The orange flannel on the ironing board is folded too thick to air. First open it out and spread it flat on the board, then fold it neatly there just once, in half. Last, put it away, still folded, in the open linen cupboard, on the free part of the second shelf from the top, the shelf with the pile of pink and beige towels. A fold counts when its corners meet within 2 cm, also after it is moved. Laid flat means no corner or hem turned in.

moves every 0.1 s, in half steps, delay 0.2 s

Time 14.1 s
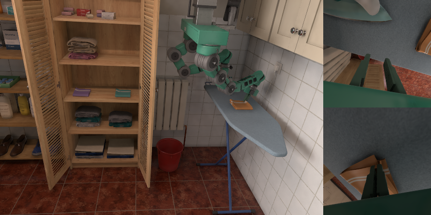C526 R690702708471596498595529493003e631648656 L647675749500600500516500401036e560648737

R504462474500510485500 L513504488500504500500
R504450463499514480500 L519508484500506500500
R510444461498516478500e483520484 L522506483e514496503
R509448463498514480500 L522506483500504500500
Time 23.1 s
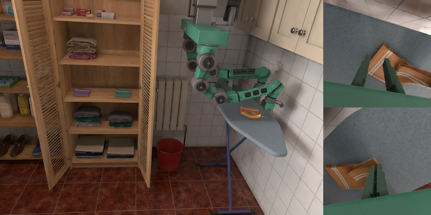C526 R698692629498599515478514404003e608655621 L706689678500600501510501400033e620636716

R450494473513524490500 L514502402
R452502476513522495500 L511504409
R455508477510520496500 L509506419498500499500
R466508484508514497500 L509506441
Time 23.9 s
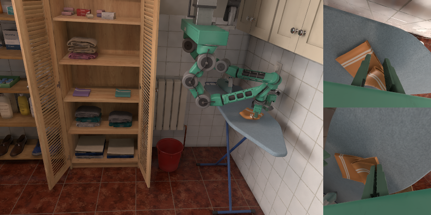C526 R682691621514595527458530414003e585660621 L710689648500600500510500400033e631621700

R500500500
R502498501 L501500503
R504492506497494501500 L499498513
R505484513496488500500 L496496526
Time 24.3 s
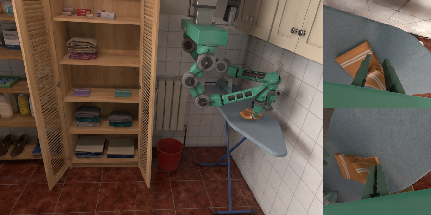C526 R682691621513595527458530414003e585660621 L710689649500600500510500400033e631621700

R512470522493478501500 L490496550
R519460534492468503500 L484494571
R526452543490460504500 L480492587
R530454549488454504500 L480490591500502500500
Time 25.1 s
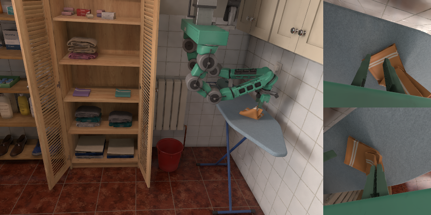C526 R693678638499599515510515402003e604651622 L702686679501600499509499400033e618636717

R544518557489448495500 L478496569
R544528551489450495500 L479496563
R541536543488454493500 L478498554
R538538535490460494500 L483498543
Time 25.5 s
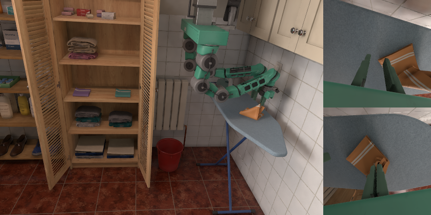C526 R701682649497600507542507409003e616651628 L698685691501600500509499400033e611640724

R527532524493472495500 L487500531
R518520514495482496500 L492500519
R508508507 L497500507
R501504503
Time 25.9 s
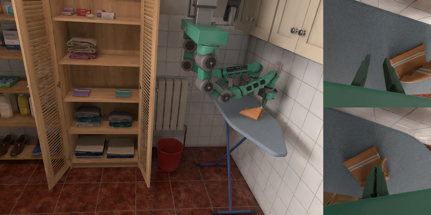C526 R707688655499600500562500421002e620654632 L695685698500600500509500400033e607642727

L500500500
hold
hold
R497488501502498496500
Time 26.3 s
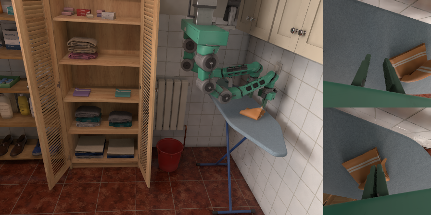C526 R707689655500600500562500421002e620654632 L695685699500600500509500400033e607642727

R496470505505496493500
R490446509512496487500
R486426514516496483500
R481410516517494479500
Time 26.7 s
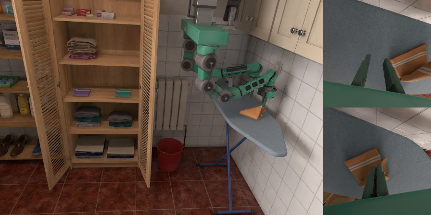C526 R706680656507600506563500423002e618655631 L695685699500600500509500400033e607642727

R478400517521492476500
R476396516523494475500
R474398515523494475500
R472396516523494475500
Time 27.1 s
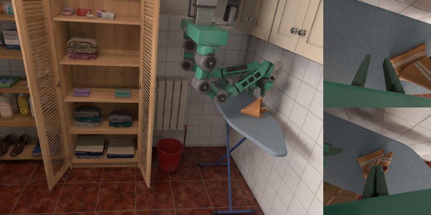C526 R701662659522596519566500425002e611654629 L695685699500600500509500400033e607642727

R472396516522492477500
R472394515522494477500
R476394512522494479500
R477402510521494480500
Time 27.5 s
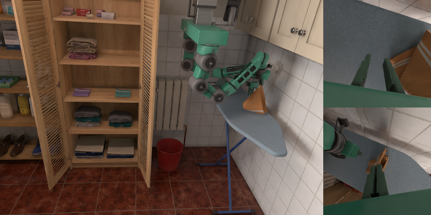C526 R695639662538585536569500428002e607653627 L695685699500600500509500400033e607642727

R479410509518496482500
R484434507512498487500
R491458505507498492500e509496499
R497480503e507500499
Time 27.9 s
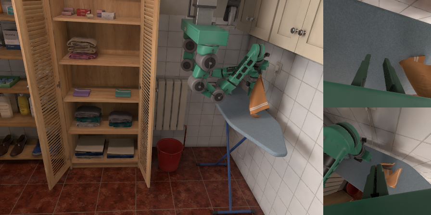C526 R691620664547574547571500430002e607650626 L695685699500600500509500400033e607642727

Re503502499
hold
hold
hold
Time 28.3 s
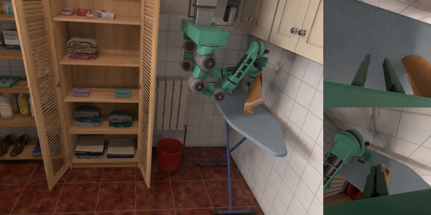C526 R691618664548573548571500430002e608650626 L695685699500600500509500400033e607642727

hold
hold
hold
hold
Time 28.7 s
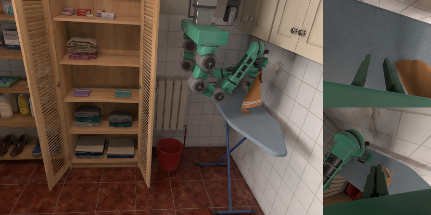C526 R691618664548573548571500430002e608650626 L695685699500600500509500400033e607642727

hold
hold
hold
hold
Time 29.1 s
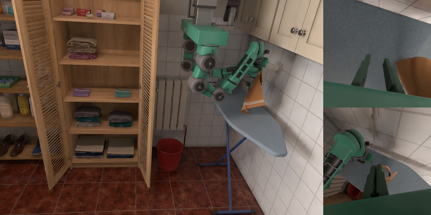C526 R691618664548573548571500430002e608650626 L695685699500600500509500400033e607642727

hold
hold
hold
hold
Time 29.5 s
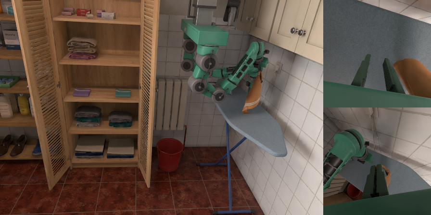C526 R691618664548573548571500430002e608650626 L695685699500600500509500400033e607642727

hold
hold
hold
hold
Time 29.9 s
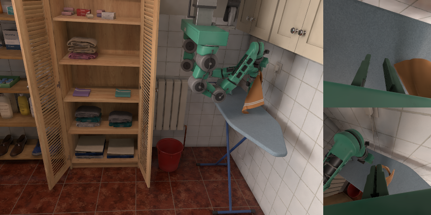C526 R691618664548573548571500430002e608650626 L695685699500600500509500400033e607642727

hold
hold
hold
hold
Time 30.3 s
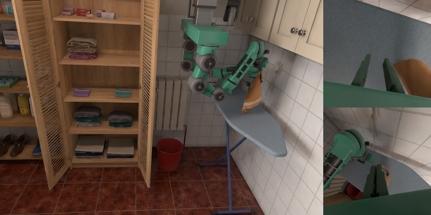C526 R691618664548573548571500430002e608650626 L695685699500600500509500400033e607642727

hold
hold
hold
hold
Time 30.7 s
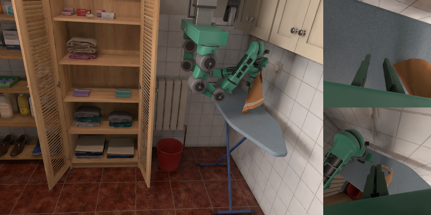C526 R691618664548573548571500430002e608650626 L695685699500600500509500400033e607642727

hold
hold
hold
hold
